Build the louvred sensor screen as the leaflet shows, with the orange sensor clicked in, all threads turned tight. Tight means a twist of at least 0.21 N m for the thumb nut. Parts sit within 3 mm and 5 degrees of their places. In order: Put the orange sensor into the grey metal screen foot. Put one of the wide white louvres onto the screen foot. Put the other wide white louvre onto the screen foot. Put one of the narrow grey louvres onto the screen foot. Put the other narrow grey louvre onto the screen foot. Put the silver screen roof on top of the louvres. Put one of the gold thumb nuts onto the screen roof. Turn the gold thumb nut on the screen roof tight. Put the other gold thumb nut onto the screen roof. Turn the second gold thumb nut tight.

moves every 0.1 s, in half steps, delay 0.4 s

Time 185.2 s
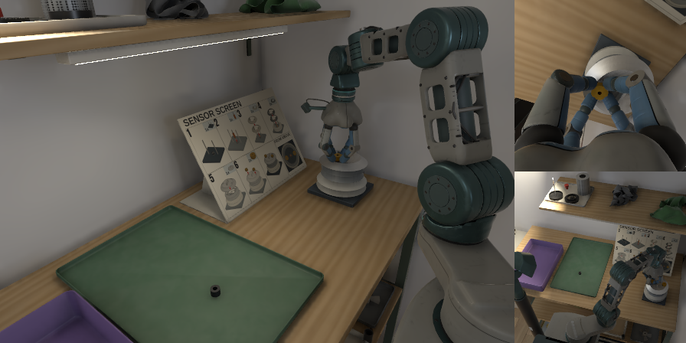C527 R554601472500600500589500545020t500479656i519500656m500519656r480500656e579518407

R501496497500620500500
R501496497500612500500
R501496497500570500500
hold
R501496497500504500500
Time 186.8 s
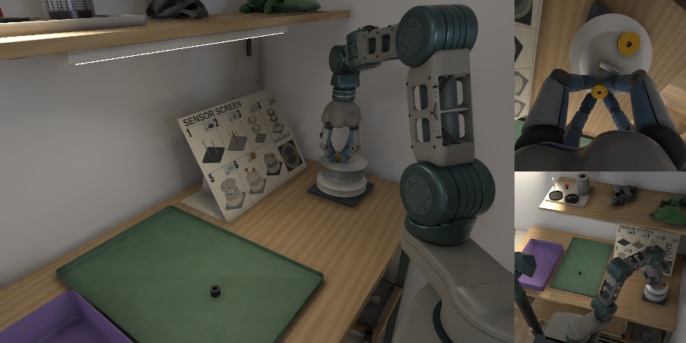C527 R554600472500600500566500425025t500476656i522500656m500521656r478500657e575517405

R500500500500382500500t500497501i503500501m500504501
R500500500500382500500i503500501m500504501r497500501
R500500500500382500500i502500501
R500500500500382500500i502500500e519504506
R500500500500382500500t500499500
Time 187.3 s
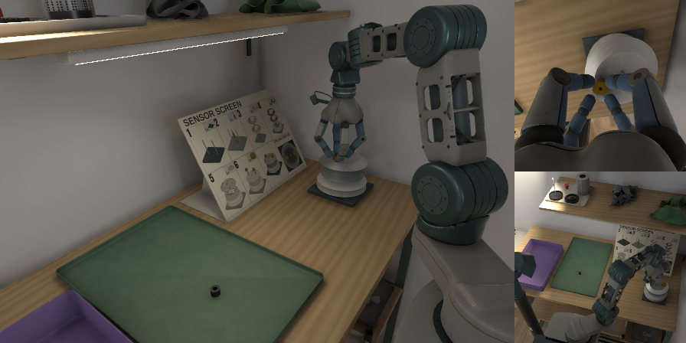C527 R554598472500600500600500508030t500475656i525500656m500524656r474500656e578517406

R502500499498382501500i501500500
R500498500498382501500
R498500501500382500500
R500500500500382500500
R500500500500382500500
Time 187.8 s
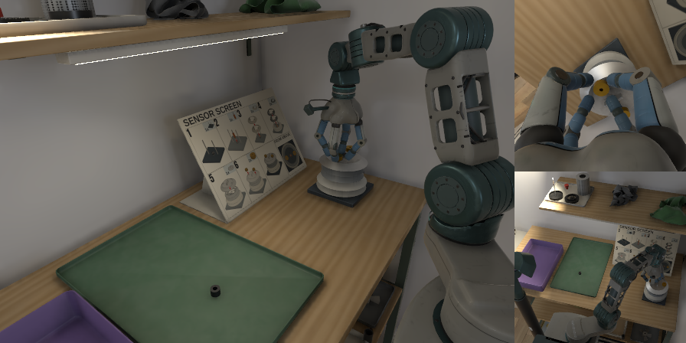C527 R554598472500600500529500596037t500472657i528500657m500528657r472500657e582518407

R500500500500382500500
R500500500500382500500
R500500500500382500500e512508505
R500500500500382500500
R502500499500382500500
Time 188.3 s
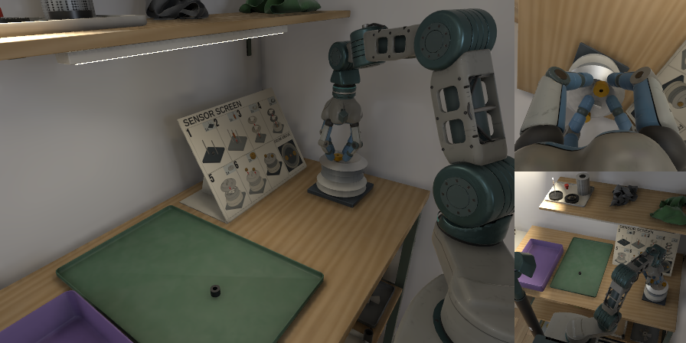C527 R554598472500600500428500570037t500471657i528500657m500528657r472500657e584519408

R500500500500382500500
R498500501500382500500
R500500500500382500500
R500502500500382500500
R499506498500382500500
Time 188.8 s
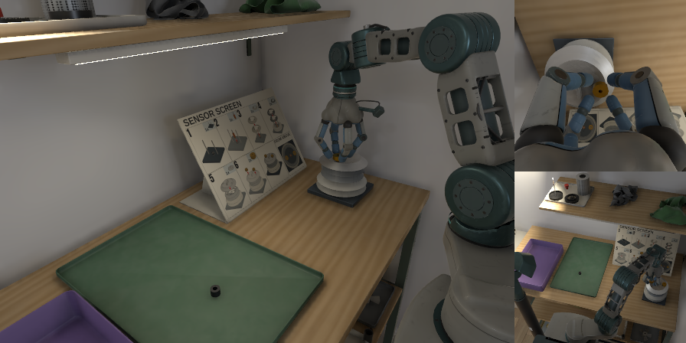C527 R554598472500600500405500468037t500471657i528500657m500528657r472500657e586520409

R500510500501382502500e510508502
R500510500501390502500e510510502
R502506499500432500500e505506502
R500502500500474500500
hold
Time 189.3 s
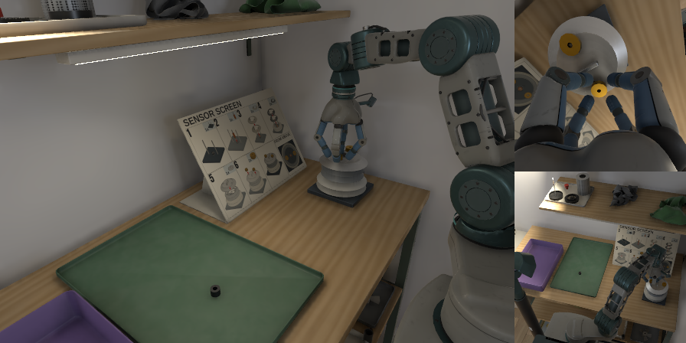C527 R554599472500600499473500404037t500471657i528500657m500528657r472500657e587521409

hold
hold
hold
R500500500500504500500t500504500i495500500m500496500r505500500
R500500500500506500500
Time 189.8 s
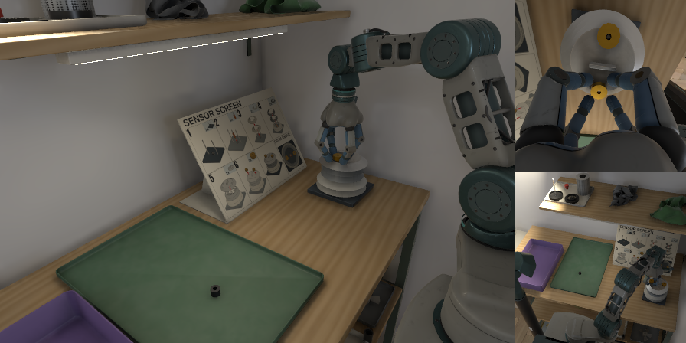C527 R554601472500600500526500403037t500471657i528500657m500528657r472500657e588523410

R499500498500510500500t500504500i495500500r505500500
R499500498500518500500t500504500i495500500m500496500r505500500
R500500500500538500500t500504500i496500500
R500500500500560500500t500499500m500496501r500500499
R500500500500588500500t500509496i487500494m500488495r515500493
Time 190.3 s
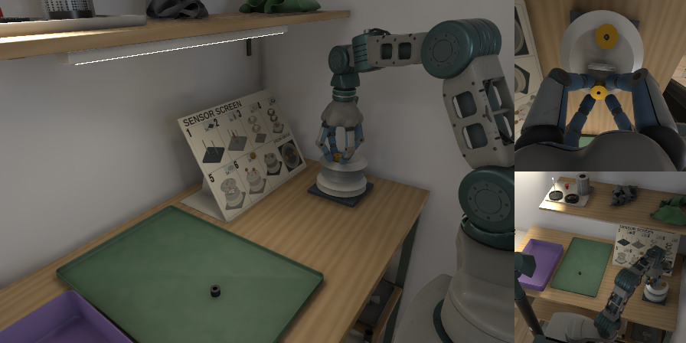C527 R554601472500600500522500402030t500475657i524500657m500524657r476500657e588523410

R502500499500608500500t500519490i473500484m500474485r529500483
R500498500500616500500t500525485i464500475m500466476r538500474
R502498499499618498500t500523487i467500477m500469478r536500476
R502498499499618498500t500521488e497500499
R502496499500618500500t500522487i467500476m500468477r537500475
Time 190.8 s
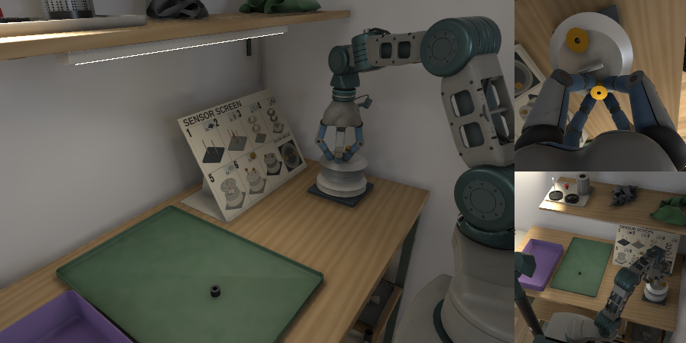C527 R554601472500600500469500405023t500478657i520500657m500520657r478500657e587522409

R503496501500620500500t500523487i466500476m500467477r537500474
R504496500500620500500
R504496498500618500500t500523486i465500475m500466475r538500473
R504496498500618500500
R504496498497620499500
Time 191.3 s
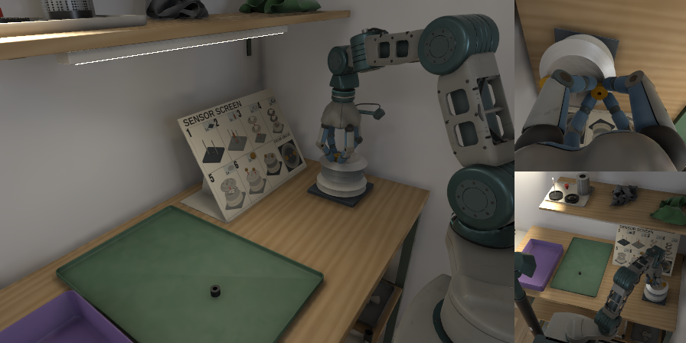C527 R553601472500600500400500494020t500479656i519500656m500519656r479500657e586520409

R505496497498620501500
R505496497500618500500i464500474m500465474r539500472e499498498
R505496497499618498500
R505496497498618501500
R504496495498620501500
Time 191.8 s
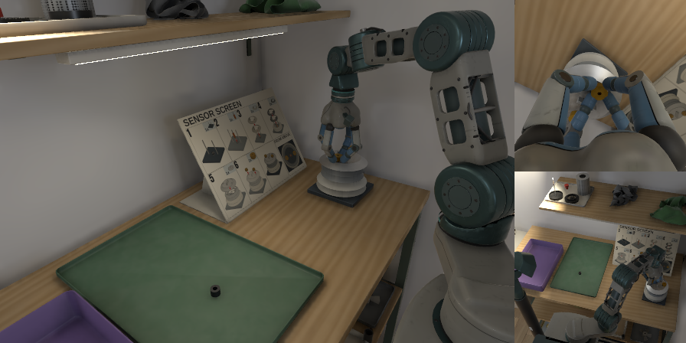C527 R553601472500600500440500580020t500479656i519500656m500519656r479500657e584519408

R504496495500620500500
R504496495499618498500t500524486i463500473m499465474
R504496495500618500500
R503496494500618500500e495496496
R502496495500618500500
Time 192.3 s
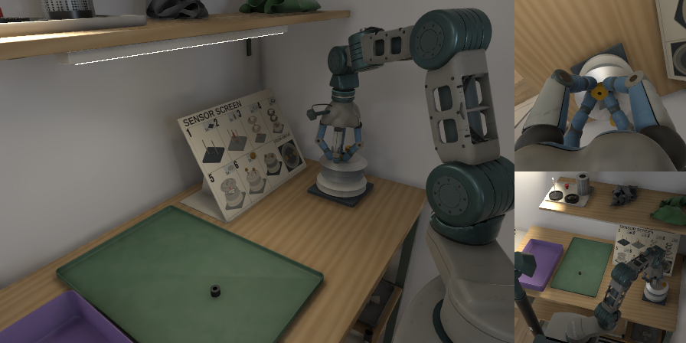C527 R553601472500600500553500585020t500479656i519500656m500519656r480500657e581518407

R502496495498618501500
R502496495500620500500
R502496495500618500500
R500496496500618500500
R500496496500610500500
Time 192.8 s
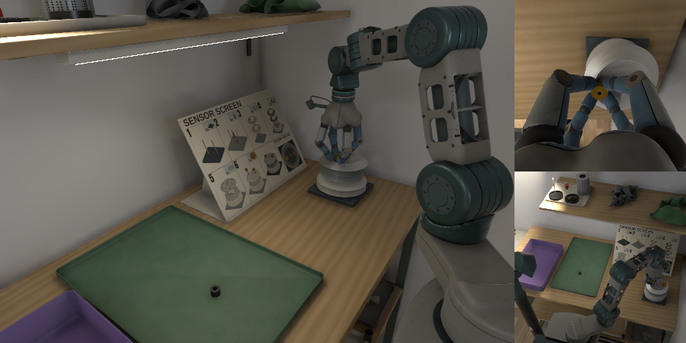C527 R554601472500600500600500504020t500479656i519500656m500519656r480500657e579517407

R501496497500570500500
R501496497500526500500t500524486m499466475
hold
hold
hold
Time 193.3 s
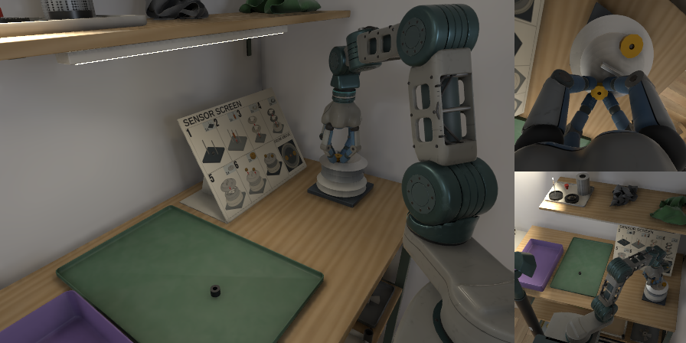C527 R554601472500600500552500415020t500479656i519500656m500519656r480500657e574517405

R501494497500494500500t500512494i480500489m499481489r522500488
R501490497500484500500t500499500i499500500m500499500r499500500
R499488498500456500500t500498500i502500500m500502500r498500500e512502501
R499486498500428500500t500497500i504500500m500504500r496500500e515502503
R499488498500404500500e515502503
R500492500500390500500t500498500e515502503
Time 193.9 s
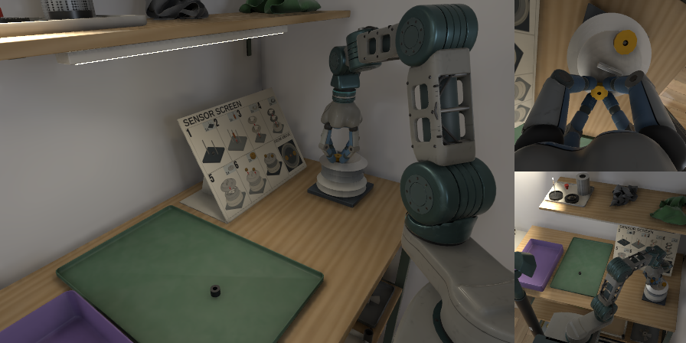C527 R554601472500600500552500415021t500478656i519500657m500519656r479500657e574516405

R500496500500384500500t500500499e515502503
R502498499500382500500t500499500i503500500m500503500r498500500
R500500500500382500500t500499501i504500500m500504501r498500500
R500500500500382500500t500498501m500504501r498500500
R500500500500382500500t500498501m500503501r498500500
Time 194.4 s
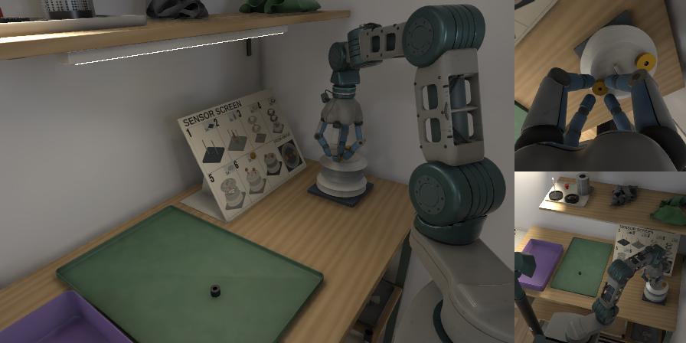C527 R554598472500600500597500476030t500474656i524500657m500523656r475500657e578517406

R500500500500382500500i502500501
R500500500500382500500
R500500500500382500500m500501500e515506508
R500500500500382500500
R500500500500382500500
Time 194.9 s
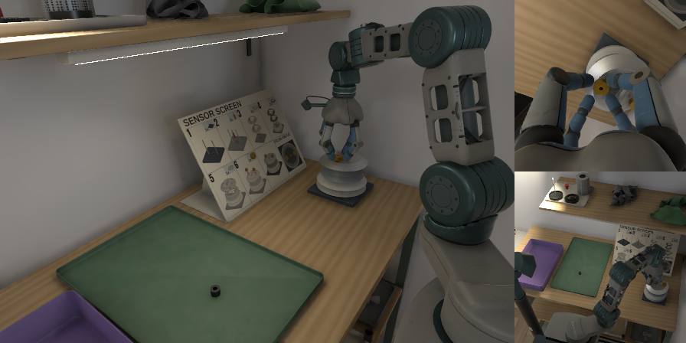C527 R554598472500600500574500568035t500473657i527500657m500527657r472500657e580517406

R500500500500382500500
R498500501500382500500
R500500500500382500500
R500500500499382498500
R500500500499382498500
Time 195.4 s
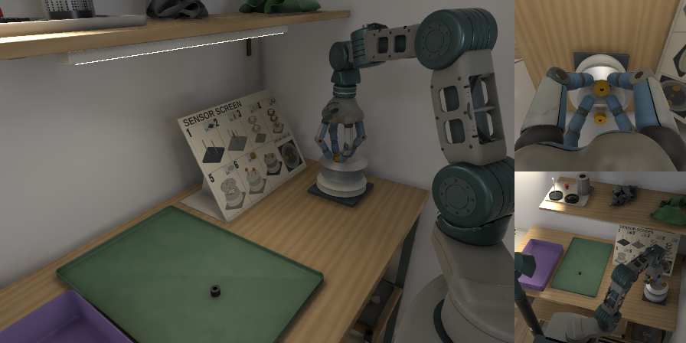C527 R554598472500600500464500593037t500472657i529500658m500528657r472500657e584519407

R500500500500382500500e511508503
R502500499500382500500
R502498499500382500500
R497500499500382500500
R498500501500382500500
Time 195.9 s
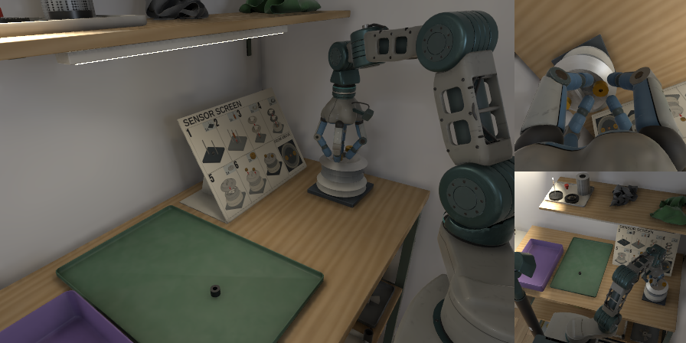C527 R554598472500600500401500511037t500472657i529500658m500528657r472500657e586520409

R500504500500382500500
R500508500500382500500
R500510500500382500500e509512504
R500508500501390502500
R502506499501430502500
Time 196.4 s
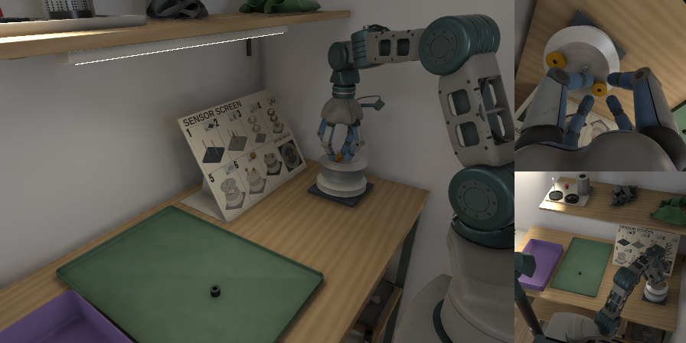C527 R554598472500600500436500423037t500472657i529500658m500528657r472500657e587521409

R499502498500474500500
hold
hold
hold
hold
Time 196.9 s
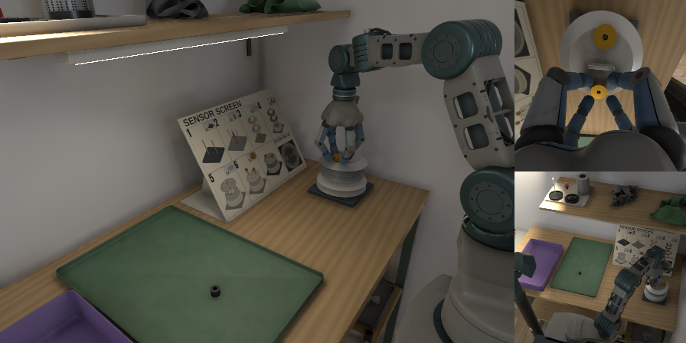C527 R554600472500600500527500404037t500472657i529500658m500528657r472500657e588523410

R500500500500502500500t500504500i494500499m500496500r504500500
R500502500500504500500
R500502500500510500500t500504500i495500500m500496500r504500500
R500500500500520500500t500504500i496500500m500496500r504500500
R500500500500540500500t500499500i496500500m500496500r504500500
R500500500500560500500t500499500i497500500m500496500r504500500
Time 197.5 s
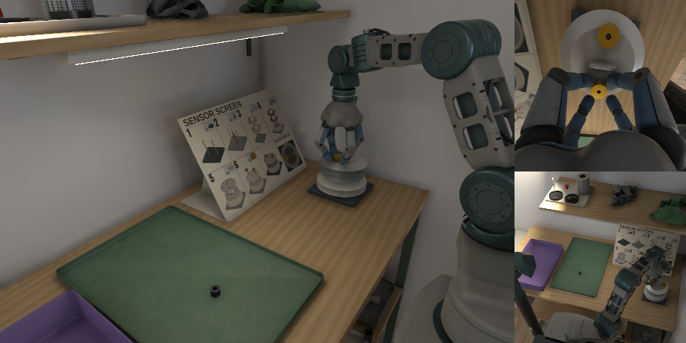C527 R554601472500600500526500403033t500474657i526500657m500527657r473500657e588523410

R500500500500586500500t500511495i485500493m500486493r514500493
R500500500500608500500t500522489i471500482m500472483r529500482
R500500500500616500500t500527484i463500472m500464474r538500472
R501498502500618500500t500525485i465500475m500466476r537500474
R501498502500620500500
